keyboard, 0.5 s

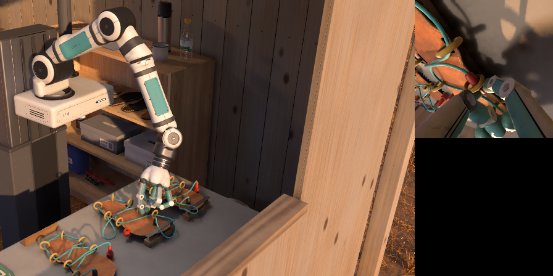R -143 936 1396, -26 84 -48, 86 -2 -50, 37, tips 0 25 108, 9 -2 147, 16 22 108, -16 22 108, -10 -3 148. Base. Camera 975, 3 43 90, 100 -7 0

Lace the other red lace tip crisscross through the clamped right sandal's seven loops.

> d1 r5 s5 i8 e5 l14
